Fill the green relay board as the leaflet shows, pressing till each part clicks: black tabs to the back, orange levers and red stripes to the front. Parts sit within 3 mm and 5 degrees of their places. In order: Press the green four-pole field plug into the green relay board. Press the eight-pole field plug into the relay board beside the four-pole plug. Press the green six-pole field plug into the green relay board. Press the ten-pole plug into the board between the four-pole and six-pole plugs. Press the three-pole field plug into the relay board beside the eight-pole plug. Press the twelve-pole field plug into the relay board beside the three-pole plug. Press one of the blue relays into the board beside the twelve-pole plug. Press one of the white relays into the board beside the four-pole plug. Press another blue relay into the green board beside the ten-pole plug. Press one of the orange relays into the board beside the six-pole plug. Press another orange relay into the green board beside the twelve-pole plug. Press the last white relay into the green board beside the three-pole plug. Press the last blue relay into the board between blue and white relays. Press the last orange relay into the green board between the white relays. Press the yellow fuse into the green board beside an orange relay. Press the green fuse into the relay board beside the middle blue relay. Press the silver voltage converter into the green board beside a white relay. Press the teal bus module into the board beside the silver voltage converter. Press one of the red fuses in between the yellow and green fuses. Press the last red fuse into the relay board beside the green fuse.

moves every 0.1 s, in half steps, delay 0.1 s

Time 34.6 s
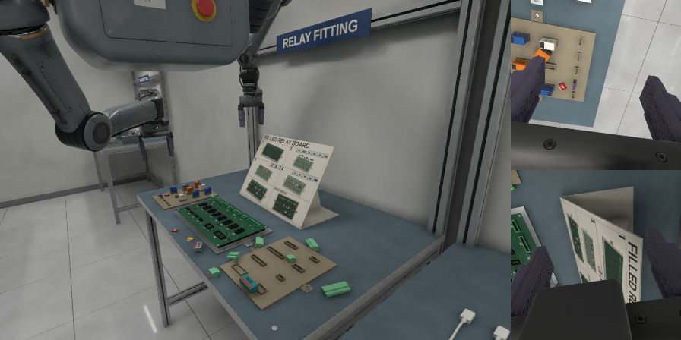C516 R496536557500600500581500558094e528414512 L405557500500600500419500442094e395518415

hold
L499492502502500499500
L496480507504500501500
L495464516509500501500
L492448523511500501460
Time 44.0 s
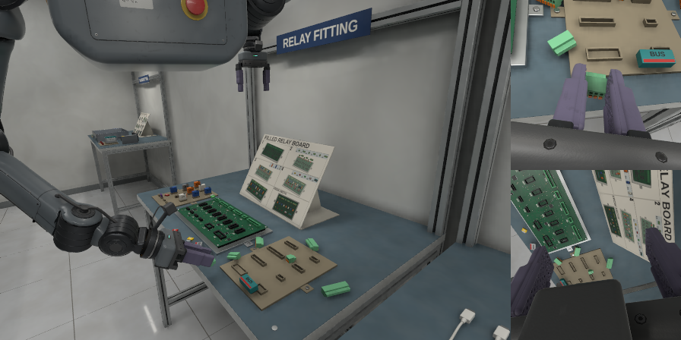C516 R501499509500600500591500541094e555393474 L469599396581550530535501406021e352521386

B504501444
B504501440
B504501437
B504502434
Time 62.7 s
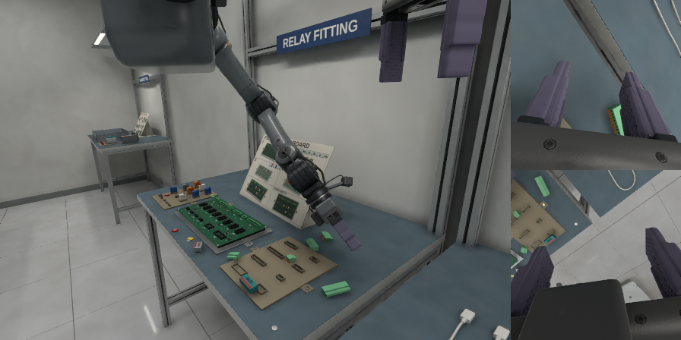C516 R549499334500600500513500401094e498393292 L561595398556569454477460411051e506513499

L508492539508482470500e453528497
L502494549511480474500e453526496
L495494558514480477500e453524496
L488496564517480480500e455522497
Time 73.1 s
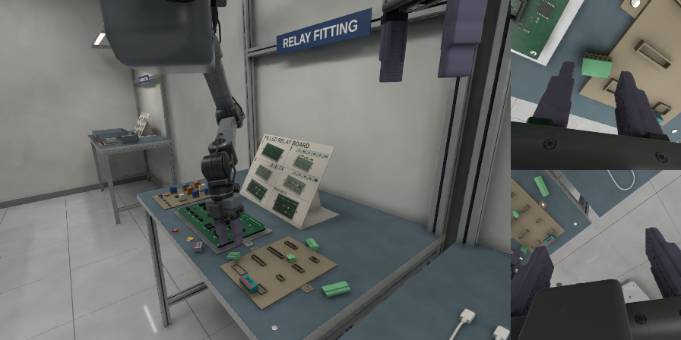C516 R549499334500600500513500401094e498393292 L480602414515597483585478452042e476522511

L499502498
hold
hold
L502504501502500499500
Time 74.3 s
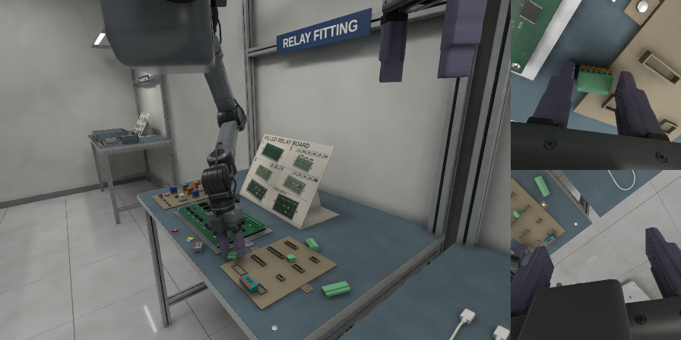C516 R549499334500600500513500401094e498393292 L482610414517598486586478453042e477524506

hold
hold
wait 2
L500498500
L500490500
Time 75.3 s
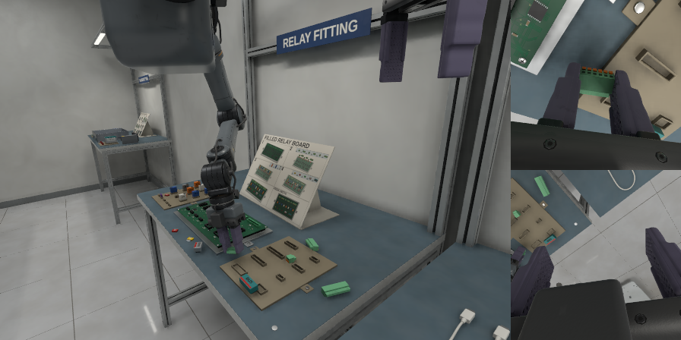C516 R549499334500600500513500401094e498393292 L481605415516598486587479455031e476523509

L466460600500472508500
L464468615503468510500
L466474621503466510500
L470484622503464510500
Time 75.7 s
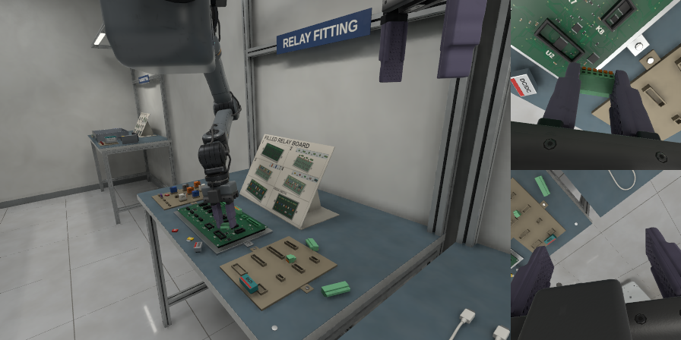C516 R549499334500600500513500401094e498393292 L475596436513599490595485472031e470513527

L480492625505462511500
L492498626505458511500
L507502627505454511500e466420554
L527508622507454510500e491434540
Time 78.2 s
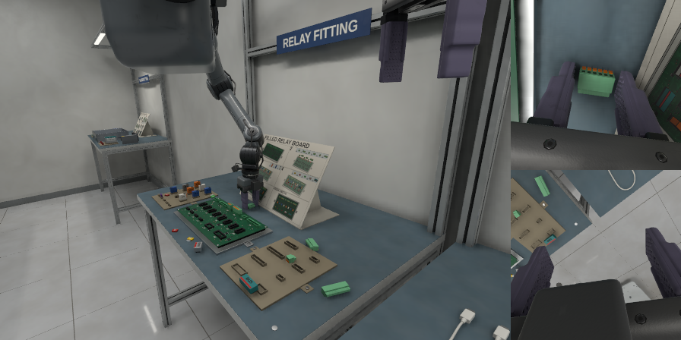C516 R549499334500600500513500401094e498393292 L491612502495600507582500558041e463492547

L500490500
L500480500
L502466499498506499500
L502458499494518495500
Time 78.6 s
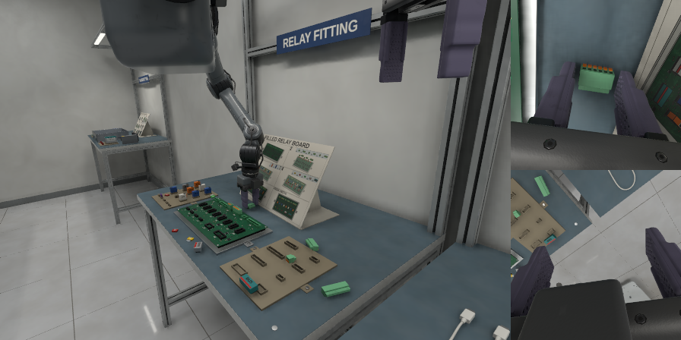C516 R549499334500600500513500401094e498393292 L491609502495600507582500558040e463491548

L500468500489540491500
L498482501483562486500
L498492501480578481500
L501496502480588477500
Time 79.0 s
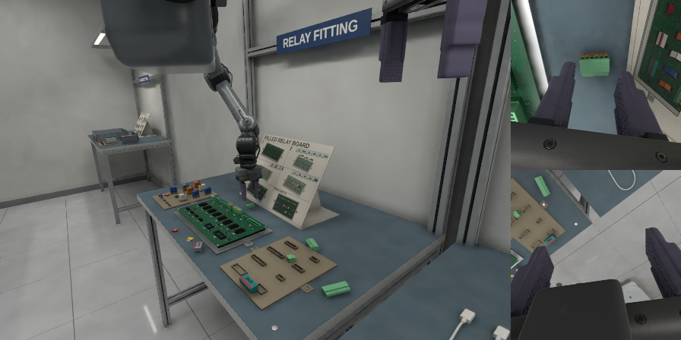C516 R549499334500600500513500401094e498393292 L491602502503600499595498531040e460482552

L501500502483590472500
L499502502486588467500
L497502503488586462500
L499502502492582461500
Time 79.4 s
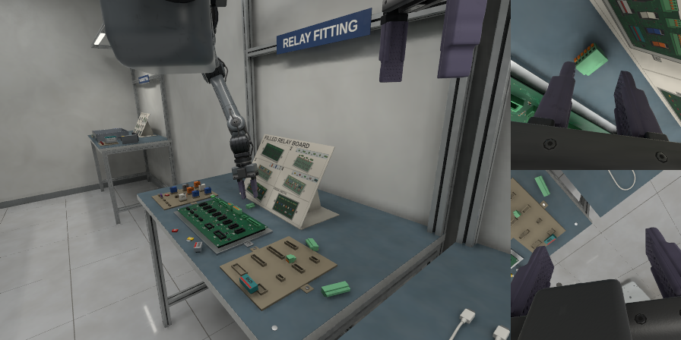C516 R549499334500600500513500401094e498393292 L491602502516597480592478467040e455474555

L499502502496576459500
L498500501497570457500
L498500501499564456500
L499502502502560458500
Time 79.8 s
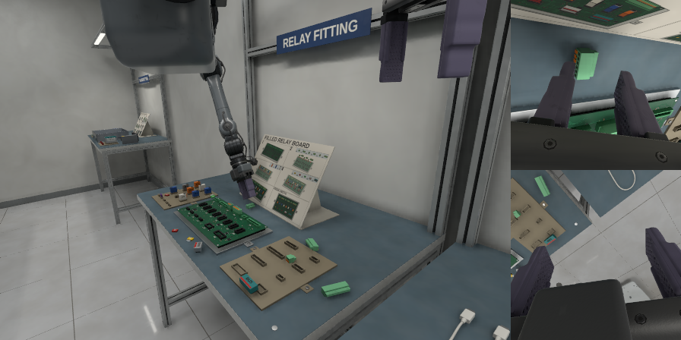C516 R549499334500600500513500401094e498393292 L491602502528588463547453425040e453472556

L499502502504556457500
L498500501503552455500
L498500501504550453500
L497502503508550450500
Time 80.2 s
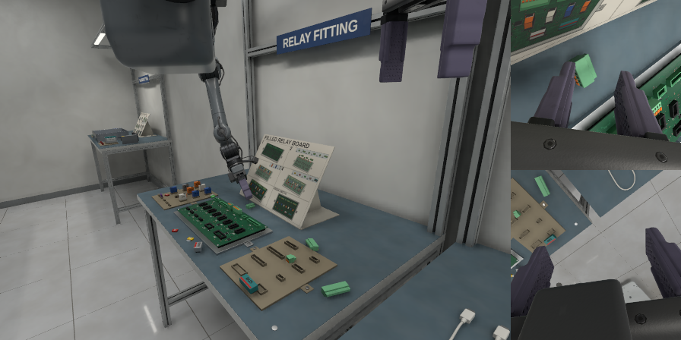C516 R549499334500600500513500401094e498393292 L491602503537578450494448415040e452475555

L497502503508550445500e507528489
L499502504509550441500
L501502504512548438500
L496502501512544438500
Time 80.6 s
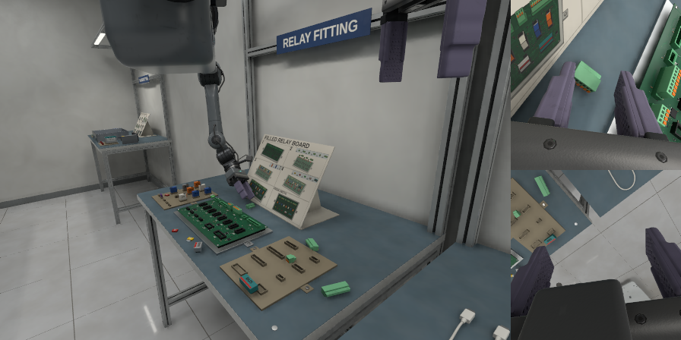C516 R549499334500600500513500401094e498393292 L490603504545564438443467424040e453481553

L496502499508532452500
L498502501505520469500
L501500502504510484500
L500500500
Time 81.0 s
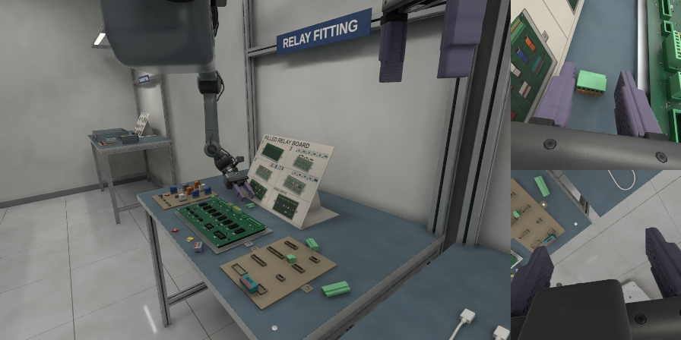C516 R549499334500600500513500401094e498393292 L490603504550551430419498441040e452488549

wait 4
L501500502
hold
hold
hold
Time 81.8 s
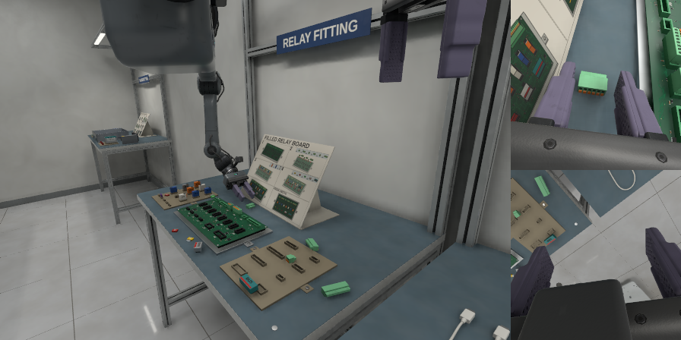C516 R549499334500600500513500401094e498393292 L490603504550550430418500442040e452489549

L504506499
L505510496
L505516490
L505520488
L505522490
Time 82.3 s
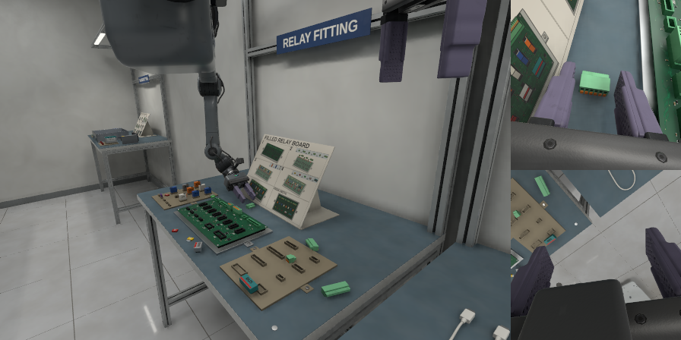C516 R549499334500600500513500401094e498393292 L491605503550550429418500442040e453491547

L506518492
L505512494
L503508497500500500460
hold
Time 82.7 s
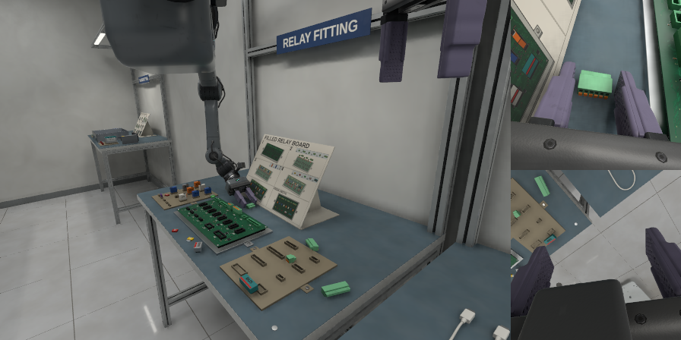C516 R549499334500600500513500401094e498393292 L492609501550550429418500442040e453495545

hold
hold
hold
hold
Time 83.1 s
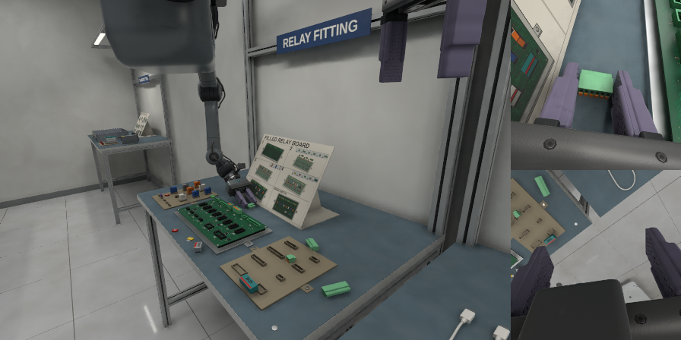C516 R549499334500600500513500401094e498393292 L492610501550550429418500442032e453495545

L500498500
L500490500
L498482501499498504500
L491474505498494520500
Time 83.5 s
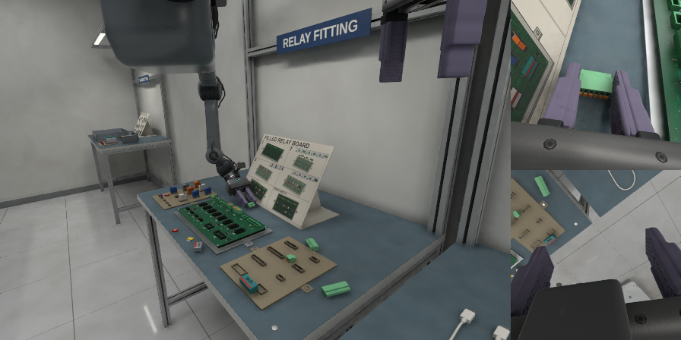C516 R549499334500600500513500401094e498393292 L492608501550551430419499442031e453494545

L479468506495490537500
L467470510495484558500
L459478508496478570500
L457486509499476571500
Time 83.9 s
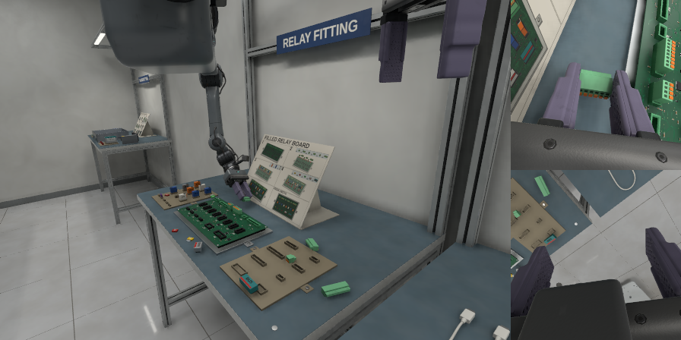C516 R549499334500600500513500401094e498393292 L487602503538564433431471434031e454481552

L459490508501476571500
L463492509505474565500
L466494510507474558500
L464496511511472555500
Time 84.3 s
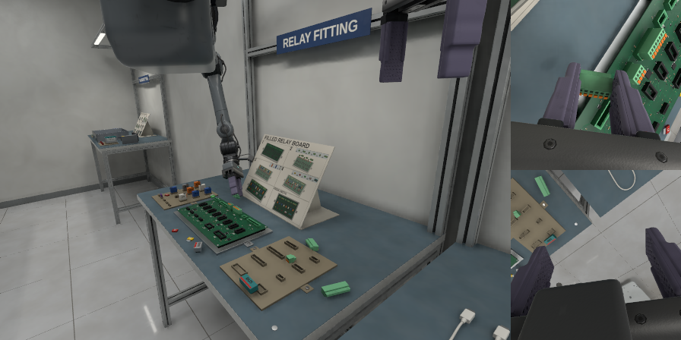C516 R549499334500600500513500401094e498393292 L477600505514578439468446423031e454470556

L466494510514472554500
L466494510518470553500
L466496512523468554500
L462498512528464556500
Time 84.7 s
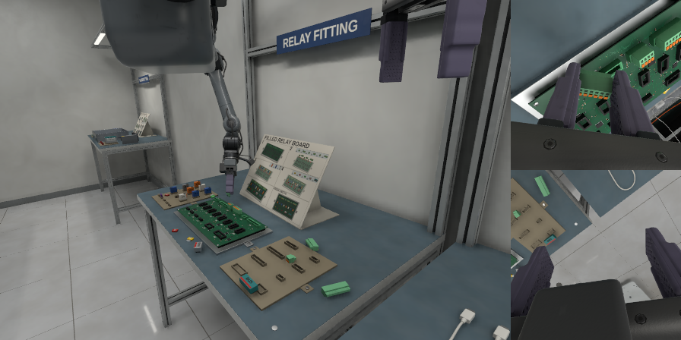C516 R549499334500600500513500401094e498393292 L469599507492586450509451413031e454467557

L460500512532462557500
L460506512535462554500
L464510513534464548500
L475512508524476532500
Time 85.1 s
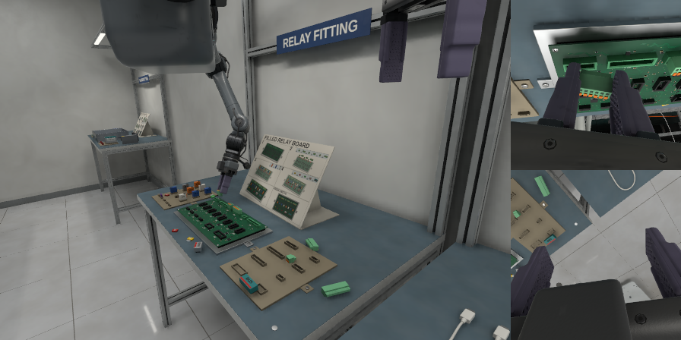C516 R549499334500600500513500401094e498393292 L461599510468588466549485414031e458470557

L487510504514488519500
L494508502507494508500
hold
hold
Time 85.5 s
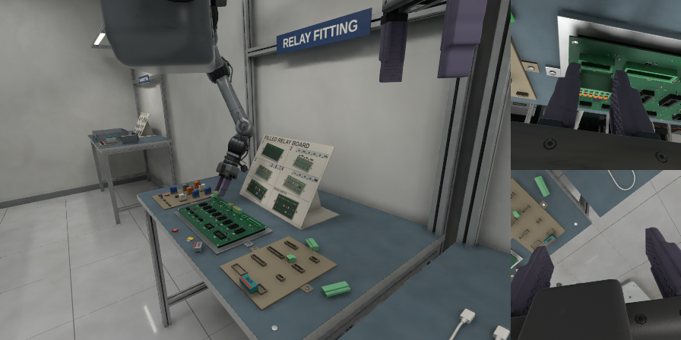C516 R549499334500600500513500401094e498393292 L458601511459587471558500419031e461475555

hold
L499504498
L499508498
L498512501498500501500
L498516501
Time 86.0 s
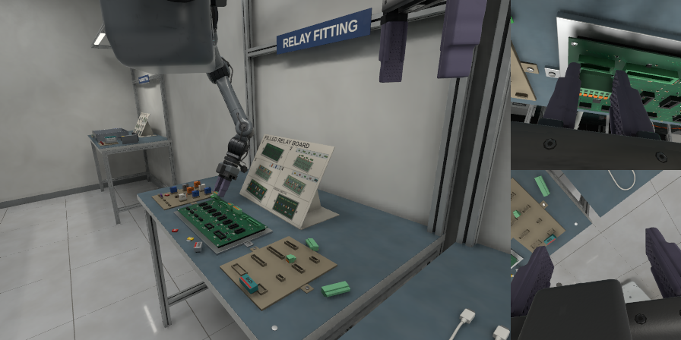C516 R549499334500600500513500401094e498393292 L458602511459587471558500419031e461475555

L500518500
L500518500
L500518500502500499500
L500516500
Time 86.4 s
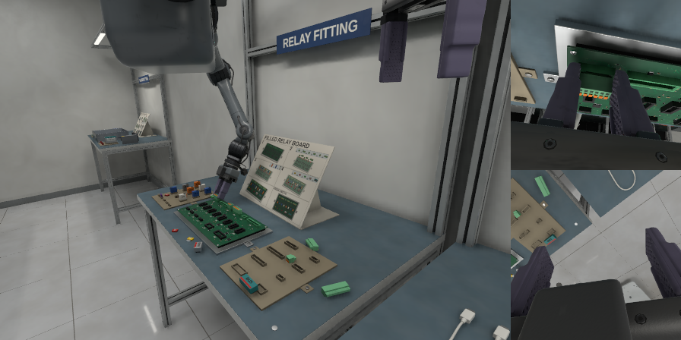C516 R549499334500600500513500401094e498393292 L457604511458586470558499419031e462478554

L500514500e510508497
L500512500
L499506498
L499500498
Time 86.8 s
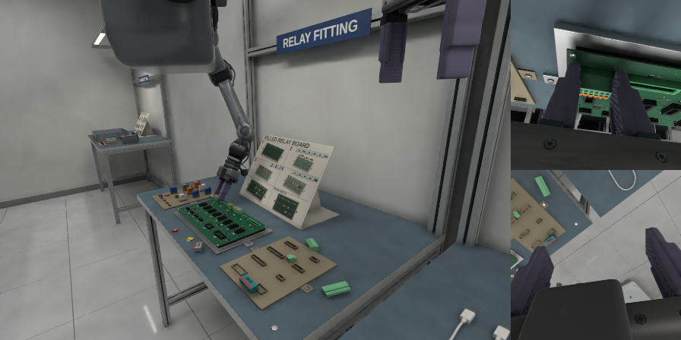C516 R549499334500600500513500401094e498393292 L457605511458585470558500419031e463478554

hold
hold
hold
hold
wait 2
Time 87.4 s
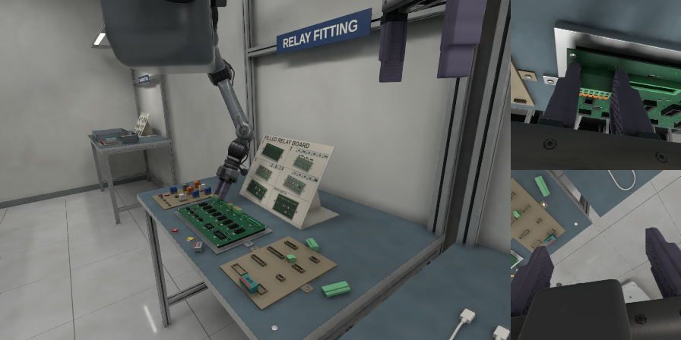C516 R549499334500600500513500401094e498393292 L457605511459586471558500419031e463478554

L499500496
hold
hold
L499500496498500501510
L499500496498500501507
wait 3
L501500502
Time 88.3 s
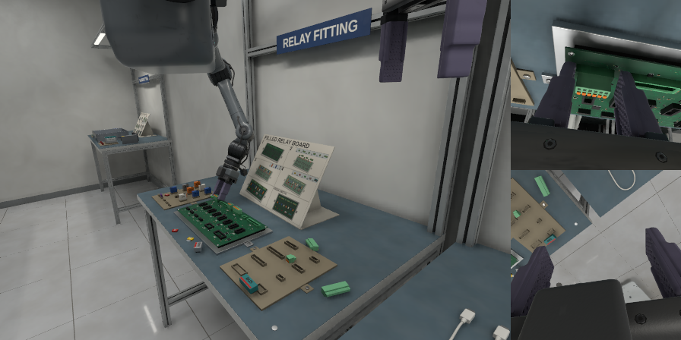C516 R549499334500600500513500401094e498393292 L457605510459586470558500418038e463478554

L503496503
L506486505
L511474503502496499500
L521462500504492501500
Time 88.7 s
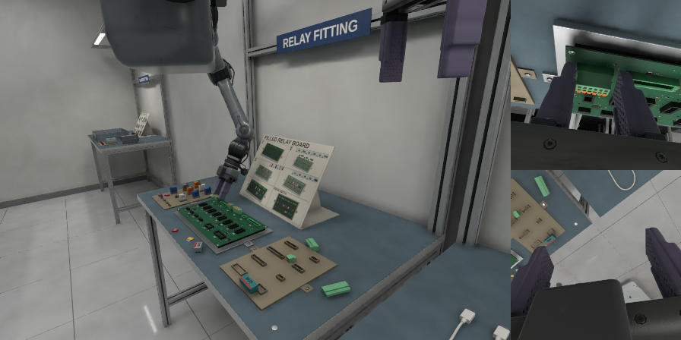C516 R549499334500600500513500401094e498393292 L458603511459586470558500419038e462477554

L538462482511480503503
L559472455521460506500
L572484428528444508510
L581494410535432510500
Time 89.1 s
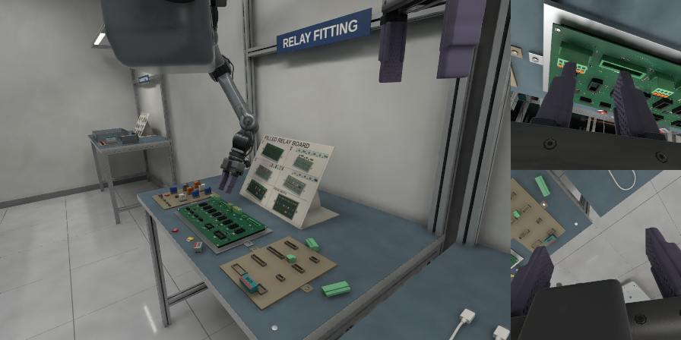C516 R549499334500600500513500401094e498393292 L466596506462588472571508430039e462473555

L586500405535426510508
L587504402532422509500
L585506403532422509505e564562455
L587508402530422510500
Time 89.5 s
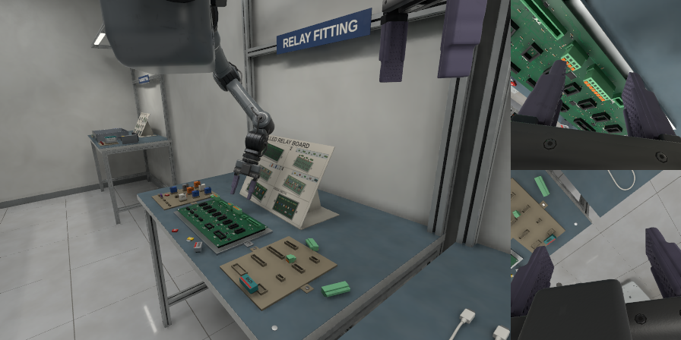C516 R549499334500600500513500401094e498393292 L485595486470592476595526483056e472485550

L590508404529420506500
L586508405526420504500
L584510404525418505500
L587510402525418505500
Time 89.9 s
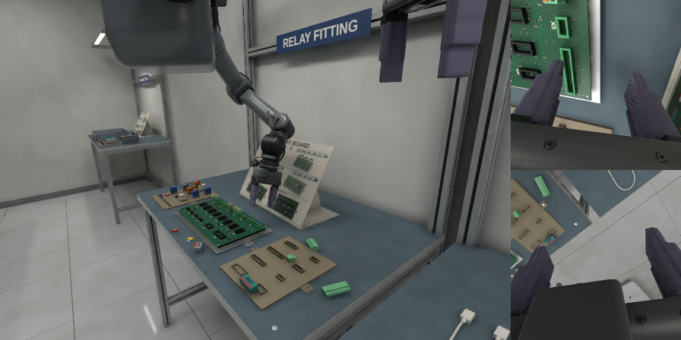C516 R549499334500600500513500401094e498393292 L504597464478596481585528545061e487499536

L588512404522418504500
L586514405519418501500
L581516408516420499500
L580518411515422500500e544524397
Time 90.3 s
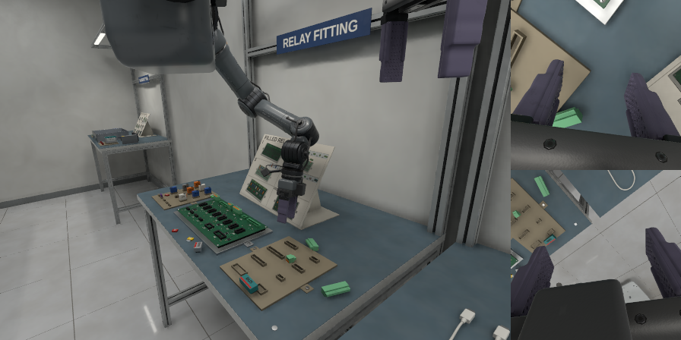C516 R549499334500600500513500401094e498393292 L524600443486598486539519590061e499510514

L567516425513436500500
L547510448508456498500
L525506473506474498500
hold
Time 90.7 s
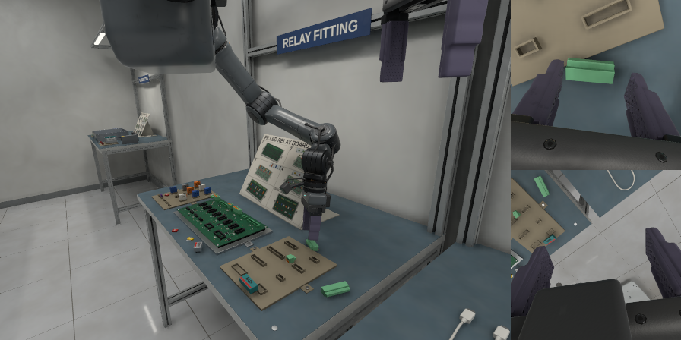C516 R549499334500600500513500401094e498393292 L538603426492599489493510599061e506514495

L504500499499498498500
hold
hold
L499504498501500496500
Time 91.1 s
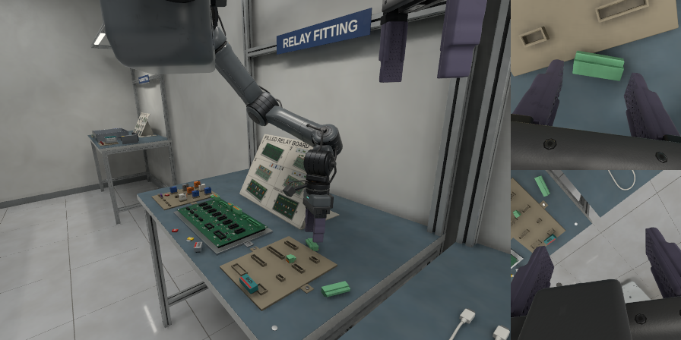C516 R549499334500600500513500401094e498393292 L540604425493599490488509599061e507515493

L499508498501498491500
L498516501500498485500
L498520501499498484500
L496524501501500489500
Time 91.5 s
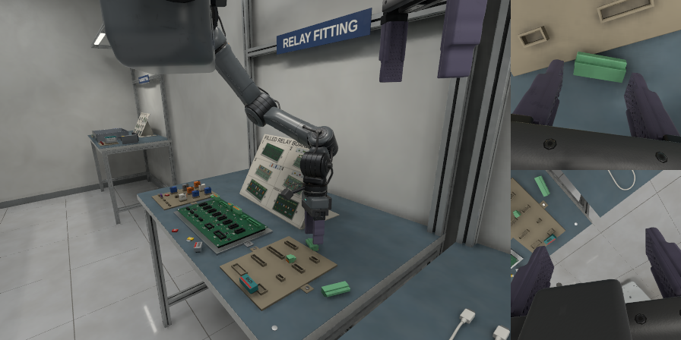C516 R549499334500600500513500401094e498393292 L540605425500600491487509599061e505515495

L500524500500500494500
L502518499
L500510500500500500460
L499504498500500500460
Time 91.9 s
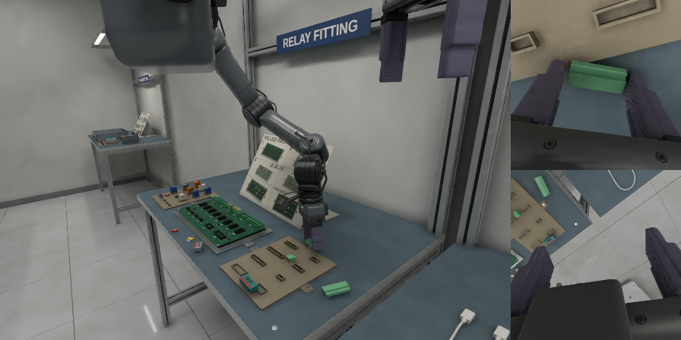C516 R549499334500600500513500401094e498393292 L539610425506599491488510599061e503517496

L499502498500500500460
hold
L500500500500500500460
L500498500500500500490
